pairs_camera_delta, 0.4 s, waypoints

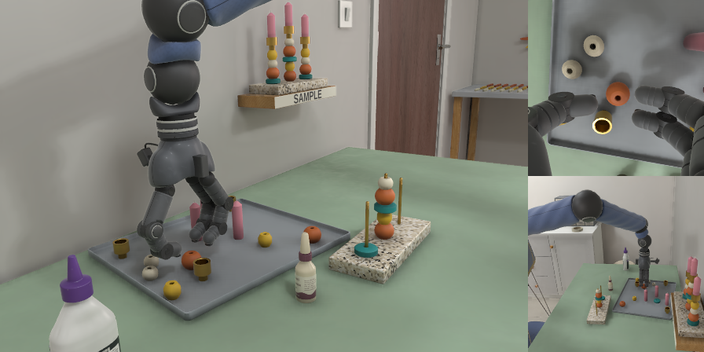R -118 113 731, 5 96 26, 59 -24 77, 39, tips 0 -32 159, 15 30 160, -15 30 160. Base. Camera 343, -4 -96 -27

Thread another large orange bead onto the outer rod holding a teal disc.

position x=+2 y=+32 z=+10 rotation rx=+0.5 ry=-0.1 rz=+0.2 grip=+1 thumb thumb_x=+0 thumb_y=+0 thumb_z=+0 index index_x=+0 index_y=+0 index_z=+0 middle middle_x=+0 middle_y=+0 middle_z=+0 | base forward=+0 left=+0 turn_left=+0.0
